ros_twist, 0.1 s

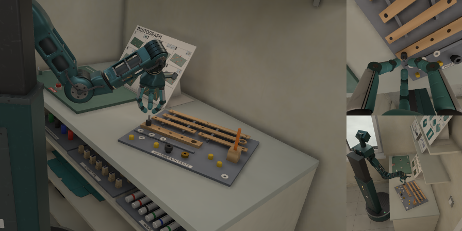R 231 -403 871, 0 0 -100, -100 3 0, 19, tips 0 -18 153, 16 9 152, -16 9 152. Base. Camera -903 -375 1393, 90 -9 -43, -5 -99 12

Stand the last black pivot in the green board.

twist: {linear: {x: -0.001, y: -0.001, z: -0.010}, angular: {x: 0.00, y: 0.00, z: 0.00}}
gripper: {position: 0.019}
thumb: {thumb_x: 0.000, thumb_y: 0.000, thumb_z: 0.000}
index: {index_x: 0.000, index_y: 0.000, index_z: 0.000}
middle: {middle_x: 0.000, middle_y: 0.000, middle_z: 0.000}
cmd_vel: {linear: {x: 0.000, y: 0.000}, angular: {z: 0.00}}
